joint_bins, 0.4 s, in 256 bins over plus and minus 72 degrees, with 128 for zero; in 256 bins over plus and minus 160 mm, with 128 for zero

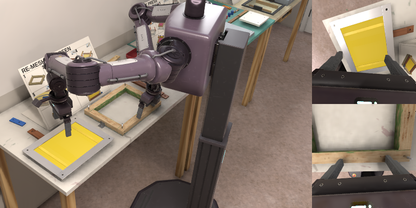R joints 76 10 -124 124 -74 -41 39, 238 -67 44, 21 -4 -98, -22 -98 -1, 110. L joints 110 58 -126 106 -69 5 10, 452 306 165, 0 0 -100, 81 -59 0, 110. Torso joints 823. Base. Camera -218 1226 1131, 24 -76 -61, -93 -35 7

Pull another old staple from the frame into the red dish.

135 147 133 136 134 145 115 162 128 128 128 128 128 128 128 255 128 128 128 128
